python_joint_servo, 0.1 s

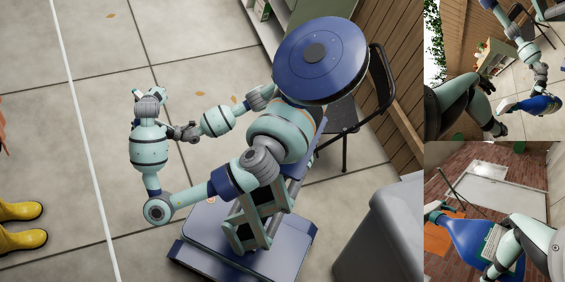R joints 22 6 -61 58 -134 -43 -96, 544 93 891, 29 89 36, 95 -30 -4, 96, tips 14 -11 123, 21 108 123, 4 98 126, -13 99 121. L joints 48 37 -25 121 80 -86 -56, 505 120 1158, 55 -14 -82, 25 97 0, 80, tips 15 0 124, 23 -95 126, 6 -94 125, -10 -40 66. Torso joints 496. Camera -3 971 2573, 15 -50 -85, -89 -44 10
right.servo_j([0.384, 0.112, -1.069, 1.017, -2.334, -0.743, -1.677])
right.gripper.move(0.096)
right.move_thumb(0.014, -0.011, 0.123)
right.move_index(0.021, 0.108, 0.123)
right.move_middle(0.004, 0.098, 0.126)
right.move_ring(-0.013, 0.099, 0.121)
left.servo_j([0.834, 0.639, -0.435, 2.111, 1.391, -1.505, -0.983])
left.gripper.move(0.080)
left.move_thumb(0.015, 0.000, 0.124)
left.move_index(0.023, -0.095, 0.126)
left.move_middle(0.006, -0.094, 0.125)
left.move_ring(-0.010, -0.040, 0.066)
torso.move(0.496)

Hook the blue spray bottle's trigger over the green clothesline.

right.servo_j([0.382, 0.115, -1.066, 1.027, -2.332, -0.736, -1.683])
right.gripper.move(0.085)
right.move_thumb(0.012, 0.025, 0.124)
right.move_index(0.020, 0.075, 0.129)
right.move_middle(0.005, 0.077, 0.124)
right.move_ring(-0.011, 0.086, 0.123)
left.servo_j([0.743, 0.757, -0.322, 2.133, 1.479, -1.494, -1.051])
left.move_thumb(0.015, 0.001, 0.124)
left.move_middle(0.006, -0.095, 0.125)
left.move_ring(-0.010, -0.041, 0.065)
